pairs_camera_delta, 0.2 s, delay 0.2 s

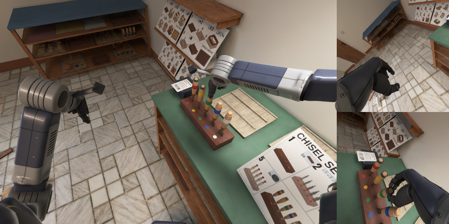R 192 -83 717, 1 63 78, 31 -74 60, 18, tips 14 30 124, 23 63 125, 6 62 125, -10 42 56, -22 42 51. L -290 13 573, 0 65 76, 38 70 -60, 17, tips 15 -25 125, 15 -69 126, 6 -43 74, -10 -41 66, -21 -39 59. Base. Camera 716, 0 -65 -76

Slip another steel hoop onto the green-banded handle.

R: position x=+3 y=+1 z=+5 grip=+1 thumb thumb_x=+0 thumb_y=-1 thumb_z=+0 index index_x=+0 index_y=+2 index_z=+0 middle middle_x=+0 middle_y=+2 middle_z=+0 ring ring_x=+0 ring_y=+0 ring_z=+0 little little_x=+0 little_y=+0 little_z=+0 | L: position x=+0 y=+0 z=+0 thumb thumb_x=+0 thumb_y=+1 thumb_z=+0 index index_x=+0 index_y=+0 index_z=+0 middle middle_x=+0 middle_y=+0 middle_z=+0 ring ring_x=+0 ring_y=+0 ring_z=+0 little little_x=+0 little_y=+0 little_z=+0 | base forward=+0 left=+0 turn_left=+0.0
